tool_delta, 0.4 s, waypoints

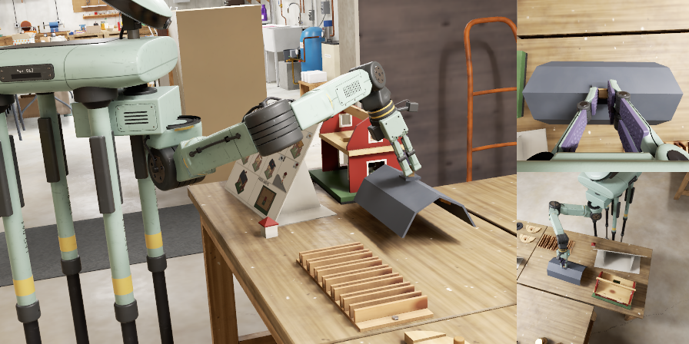R 339 438 1589, 41 91 10, 23 0 -97, 16. Base. Camera 614, -2 26 97, 100 7 0

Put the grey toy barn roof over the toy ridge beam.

R558417392500501500485 B500500500
